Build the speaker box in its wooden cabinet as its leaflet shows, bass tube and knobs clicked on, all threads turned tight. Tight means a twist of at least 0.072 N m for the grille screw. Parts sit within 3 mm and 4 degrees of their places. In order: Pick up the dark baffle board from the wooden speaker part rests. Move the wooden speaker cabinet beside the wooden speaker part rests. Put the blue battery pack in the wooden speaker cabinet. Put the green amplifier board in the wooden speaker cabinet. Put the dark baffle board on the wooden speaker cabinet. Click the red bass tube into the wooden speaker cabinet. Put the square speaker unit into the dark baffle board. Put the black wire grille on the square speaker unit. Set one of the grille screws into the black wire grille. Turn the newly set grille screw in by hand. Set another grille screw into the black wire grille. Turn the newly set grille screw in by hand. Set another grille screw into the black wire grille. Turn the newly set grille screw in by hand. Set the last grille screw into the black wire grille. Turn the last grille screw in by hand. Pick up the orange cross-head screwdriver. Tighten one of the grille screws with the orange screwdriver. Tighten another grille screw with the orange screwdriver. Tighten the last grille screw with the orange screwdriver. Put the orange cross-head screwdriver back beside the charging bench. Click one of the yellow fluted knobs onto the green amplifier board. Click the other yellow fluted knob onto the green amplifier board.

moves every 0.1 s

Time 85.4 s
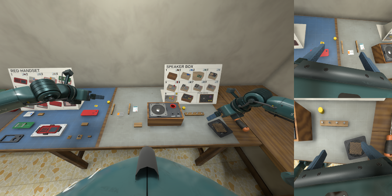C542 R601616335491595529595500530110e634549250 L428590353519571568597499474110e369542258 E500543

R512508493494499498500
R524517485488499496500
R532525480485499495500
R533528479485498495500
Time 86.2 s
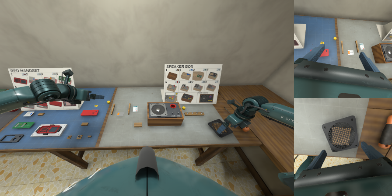C542 R617632324500600500594500533110e632553253 L428590353519571568597499474110e369542258 E500543

hold
hold
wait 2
R500500501
hold
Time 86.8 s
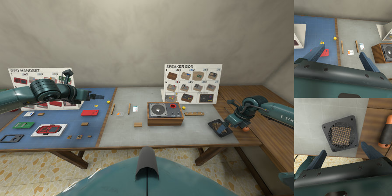C542 R617632325500600500594500533110e632553254 L428590353519571568597499474110e369542258 E500543

R500500501
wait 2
R501508502500499500500
R502516503500498500500
R501520502500498500500
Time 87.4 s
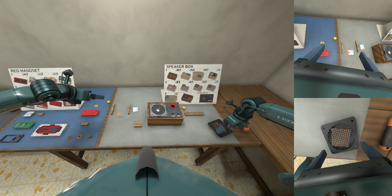C542 R618635325500600500594500535110e631555255 L428590353519571568597499474110e369542258 E500543

R500518501
R500511500
hold
hold
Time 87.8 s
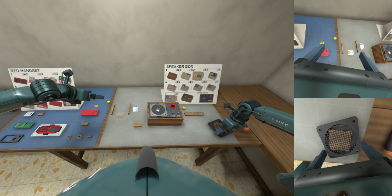C542 R618640326500600500594500535110e631557256 L428590353519571568597499474110e369542258 E500543

R500500500
R500500500500500500460
R500500500500500500460
R500500500500500500460
R500500500500500500490
R500500500500500500490
R500500500500500500490
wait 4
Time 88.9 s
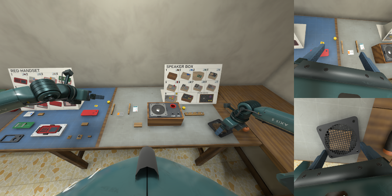C542 R618640326500600500594500535103e631557256 L428590353519571568597499474110e369542258 E500543

R498485500
R494469501500501500500
R484461504500503501500
R471462507500504501500
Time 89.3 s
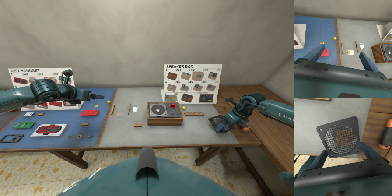C542 R613628327499600500595500533103e632554255 L428590353519571568597499474110e369542258 E500543

R462467509499505500500
R456473510499505500500
R452479510499504500500
R450483511500504500500e488505527
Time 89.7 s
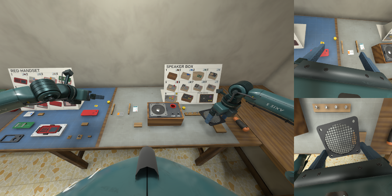C542 R594617331500600500597500526103e629555262 L428590353519571568597499474110e369542258 E500543

R450485512500504500500
R450488512500504500500
R449490511499505501500
R448492511500505501500
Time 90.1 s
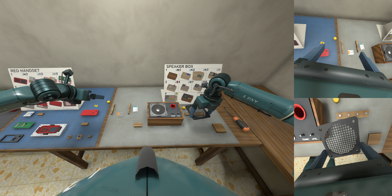C542 R572611336500600500598500519103e622558275 L428590353519571568597499474110e369542258 E500543

R448494512500504500500
R448495512500504500500
R448497512500504500500
R448498512500505500500
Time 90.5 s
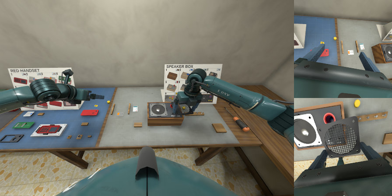C542 R550609341500600500599500513103e609562289 L428590353519571568597499474110e369542258 E500543

R448500512500505501500
R448503512500505501500
R449507512500505500500
R452511511501505500500
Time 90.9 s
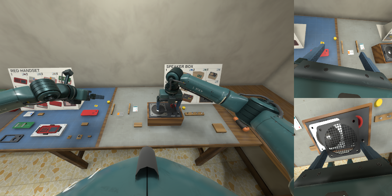C542 R528611346500600499600500505103e591564300 L428590353519571568597499474110e369542258 E500543

R463516508501505500500
R476518506500504500500
R488512503
R496504501
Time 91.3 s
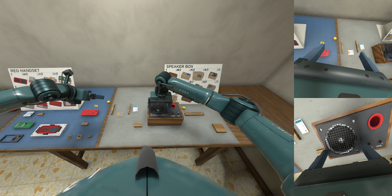C542 R519617348500600500600500500103e580567304 L428590353519571568597499474110e369542258 E500543

hold
hold
R501503498500499500500
R501505496500498500500
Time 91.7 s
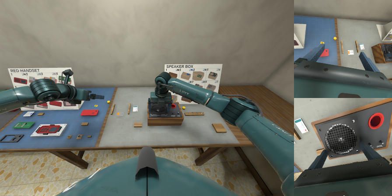C542 R519618348500600500600500502103e581567303 L428590353519571568597499474110e369542258 E500543

R501505497
R501505499
R501506500
R500507500
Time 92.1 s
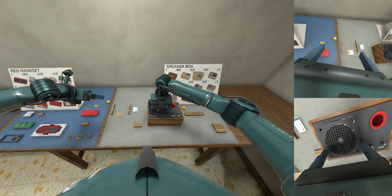C542 R519620347500600500600500502103e581568303 L428590353519571568597499474110e369542258 E500543

R500505500
hold
hold
R500501500500500500510
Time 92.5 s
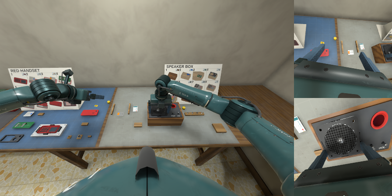C542 R519621347500600500600500502104e581568303 L428590353519571568597499474110e369542258 E500543

hold
R500501500
hold
hold
hold
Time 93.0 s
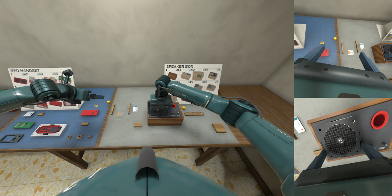C542 R519621347500600500600500502110e581568303 L428590353519571568597499474110e369542258 E500543

R500489500
R500480500
R500484500
R500495500
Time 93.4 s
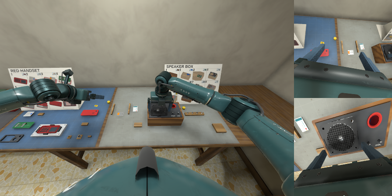C542 R519616347500600500600500502110e581566304 L428590353519571568597499474110e369542258 E500543

hold
hold
hold
Re503488503
Re505477506
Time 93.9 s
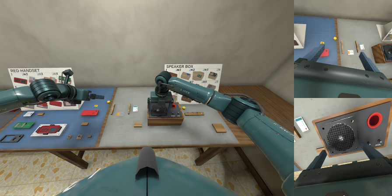C542 R519616347500600500600500503110e582564304 L428590353519571568597499474110e369542258 E500543

R500499500e504473507
R500499500500501501500e505474505
Re503473505
R500500500e500472505
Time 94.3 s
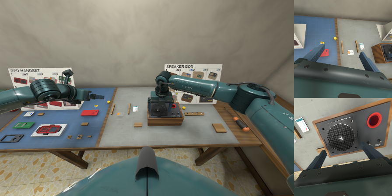C542 R519616347500600500600500502110e583553306 L428590353519571568597499474110e369542258 E500543

Re497472505
R499500500e496475504
Re497485502
hold
